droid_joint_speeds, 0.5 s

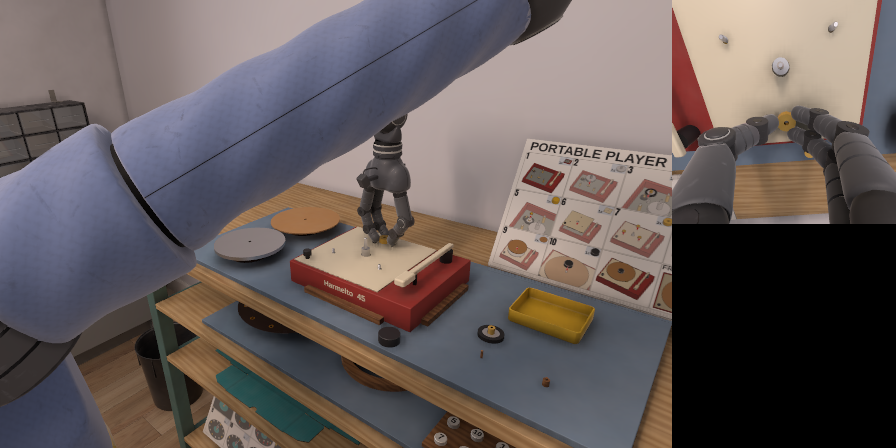R joints 118 26 -119 97 -71 23 78, 804 -127 87, 0 1 -100, 16 99 0, 13, tips 0 -18 176, 15 19 178, -15 16 178. Torso joints 566. Base. Camera 29 -657 506, 69 61 -39, 65 -76 -3

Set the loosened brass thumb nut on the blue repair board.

[0.13, -0.08, -0.23, 0.01, 0.21, 0.11, -1.78, 1.00, 0.000, 0.000, 0.000, 0.000, 0.000, 0.000, 0.000, 0.000, 0.000, 0.002, 0.000, 0.000, 0.000]
